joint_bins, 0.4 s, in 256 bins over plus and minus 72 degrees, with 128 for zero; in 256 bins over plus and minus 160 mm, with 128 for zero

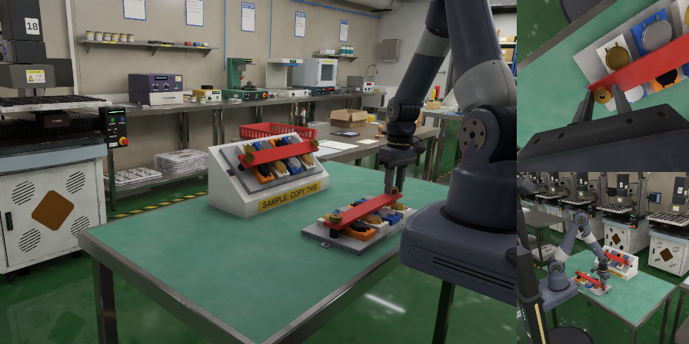R joints 34 36 114 0 30 158, 336 -183 67, 0 0 -100, 20 98 0, 36. Torso joints 527. Base. Camera -129 870 404, 66 -70 -27, -72 -69 3

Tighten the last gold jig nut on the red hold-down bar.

128 128 128 128 128 42 83 128 128 128 128
